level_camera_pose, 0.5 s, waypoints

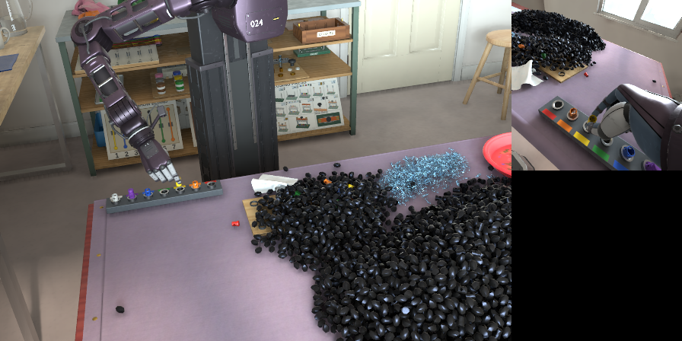R -241 673 1179, 38 91 17, 36 2 -93, 4, tips 12 28 104, 13 52 105, 6 37 60, -8 34 54, -18 33 48. Base. Camera 733, -3 49 87, 100 7 0
R440668545538591517536502407004t500500500i500500500m500500500r500500500l500500500 B500500500

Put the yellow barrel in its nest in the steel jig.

R440671545538591515531502405001t500502499i500498499
